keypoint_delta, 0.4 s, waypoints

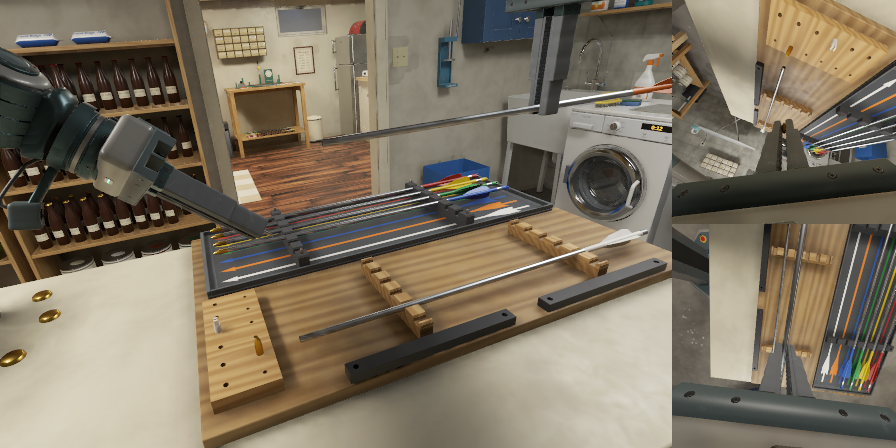R 279 89 538, 0 100 0, -35 0 94, 8. L -114 183 408, 72 65 24, -60 41 68, 7. Base. Camera 373, -3 42 91, 100 7 0

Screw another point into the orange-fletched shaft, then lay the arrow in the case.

R500500500498500508503500493 L487493486554424495534408534 B500500500
